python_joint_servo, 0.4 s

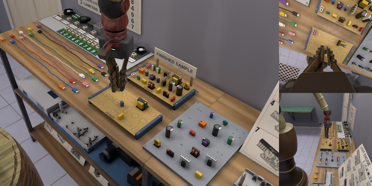R joints -1 19 35 96 -1 30 -17, 559 11 92, 0 -1 -100, 33 -94 1, 9. Torso joints 261. Camera 45 -475 668, 60 47 -65, 62 -78 1
arm.servo_j([-0.024, 0.336, 0.609, 1.671, -0.020, 0.520, -0.297])
arm.gripper.move(0.009)
torso.move(0.261)

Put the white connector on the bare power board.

arm.servo_j([-0.166, 0.322, 0.649, 1.716, 0.002, 0.449, 0.205])
arm.gripper.move(0.000)
